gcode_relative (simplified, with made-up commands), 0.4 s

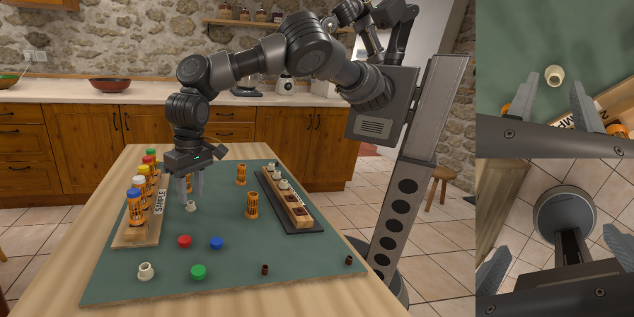R 317 15 1144, 0 0 -100, 0 -100 0, 110. L 339 787 901, 0 0 -100, 8 100 0, 38. Base. Camera -49 1160 1222, 52 -77 -38, -82 -58 5

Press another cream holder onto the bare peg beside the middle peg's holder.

T2 G91 G1 X0.9 Y0.0 Z-21.9
